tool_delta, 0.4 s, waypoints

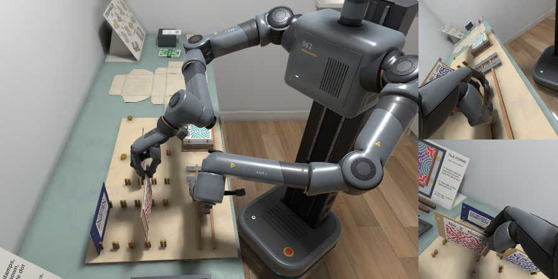R -154 633 588, -1 96 -28, -100 -2 -6, 0, tips 16 39 123, 24 54 125, 6 54 124, -13 42 57. L 9 779 602, 0 100 0, 26 0 -97, 13, tips 17 -25 108, 26 -66 109, 6 -44 75, -13 -40 66. Base. Camera 814, 2 65 76, 100 -3 0

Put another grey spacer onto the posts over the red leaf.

R489501458510499503501t504527487i499483493m500487493r500499500 L513432501500500500499t500500500i500500500m500500500r500500500 B500500500
